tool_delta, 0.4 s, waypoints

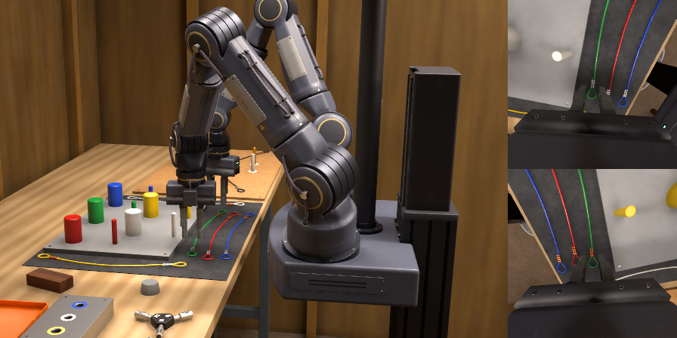R -91 547 1792, 0 100 0, -95 0 32, 23. L -137 548 1531, 0 100 0, 100 0 0, 23. Base. Camera 594, 0 25 97, 100 -1 0

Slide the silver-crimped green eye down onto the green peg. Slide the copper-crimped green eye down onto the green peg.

R500499534 L500501533501501499500 B500500500
